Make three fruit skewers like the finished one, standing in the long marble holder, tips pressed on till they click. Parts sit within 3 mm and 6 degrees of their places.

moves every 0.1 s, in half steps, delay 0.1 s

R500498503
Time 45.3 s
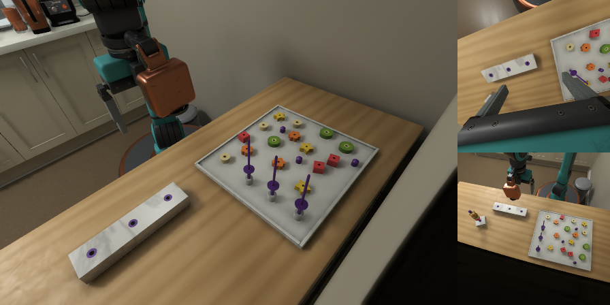C544 R453570351500600500578500563110

E498510
E494535
E488566
E483590
E482594
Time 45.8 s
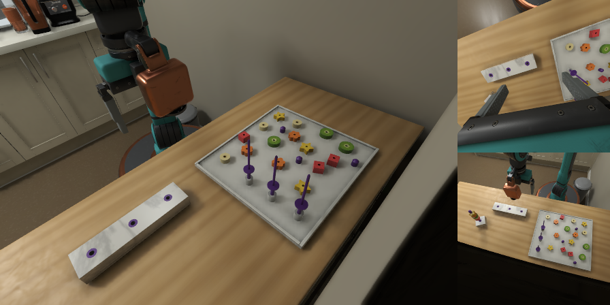C544 R453570351500600500578500563110

E486575
hold
hold
hold
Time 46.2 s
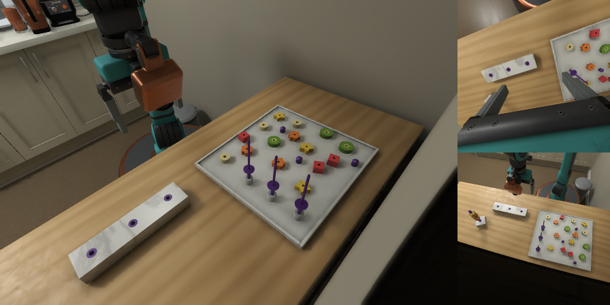C544 R453570351500600500578500563110

hold
hold
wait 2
R512500504502510501500
R528504507503522503500
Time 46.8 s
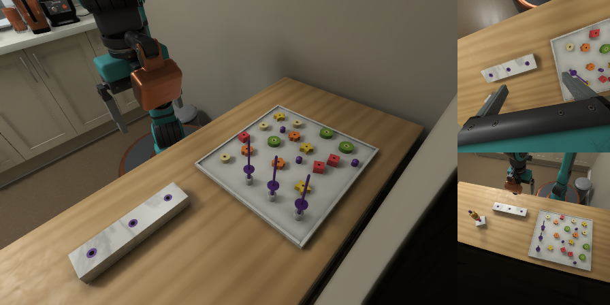C544 R454570352500600500578500562110

R539508508505536504500
R546512509506542505500
R544512510507546504500
R543510509508546502500
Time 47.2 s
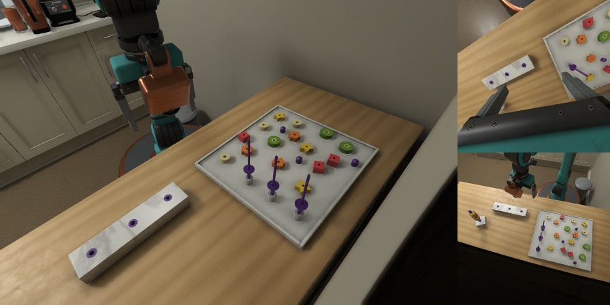C544 R461572353498600504590500543110

R542508509508546502500
R539508509508548501500
R539508509508548502500
R535508509508548502500
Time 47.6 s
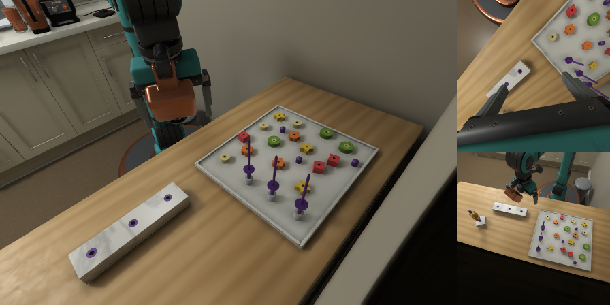C544 R467574354498600509598500517110

R535508508508546499500
R533508508508546499500
R534508507508546498500
R534508507510546500500
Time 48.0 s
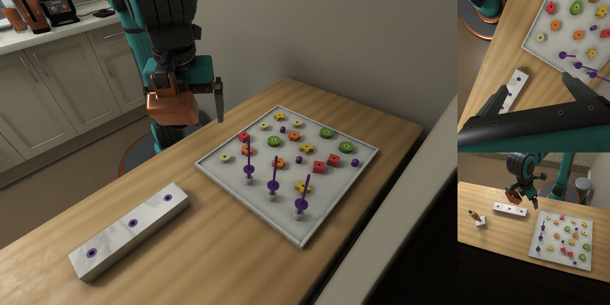C544 R473575355501599514600500490110

R533508509510546497500
R534508507510546496500
R533506509507546496500
R534506508508548498500
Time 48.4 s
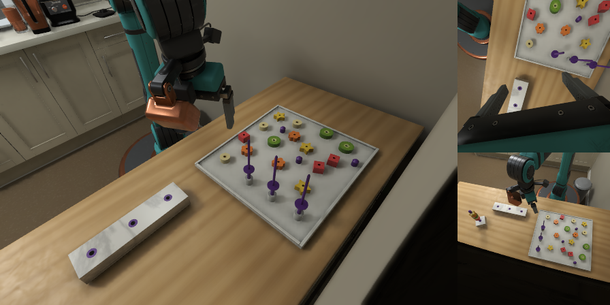C544 R479577355507598518593500464110

R533508509507548497500
R534508506506546495500
R533508507506546494500
R534508509506546494500
